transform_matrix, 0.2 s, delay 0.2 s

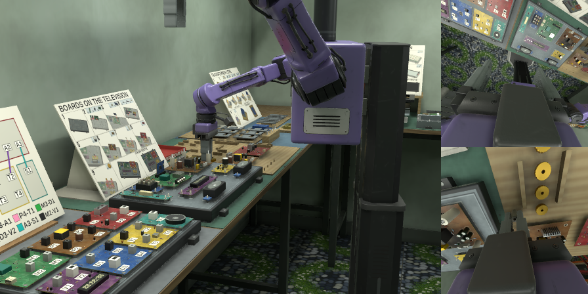R 414 -338 838, 0 0 -100, -21 -98 0, 13. L 407 196 1287, 0 0 -100, 0 -100 0, 94. Base. Camera 133 1513 1275, 12 -97 -21, -99 -13 1
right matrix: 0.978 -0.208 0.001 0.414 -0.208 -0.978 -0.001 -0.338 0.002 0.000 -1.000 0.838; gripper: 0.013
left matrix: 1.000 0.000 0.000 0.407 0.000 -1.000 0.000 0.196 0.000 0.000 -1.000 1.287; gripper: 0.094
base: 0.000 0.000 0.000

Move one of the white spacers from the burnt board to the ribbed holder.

right matrix: 0.978 -0.208 0.002 0.414 -0.208 -0.978 0.000 -0.338 0.002 0.000 -1.000 0.837; gripper: 0.027
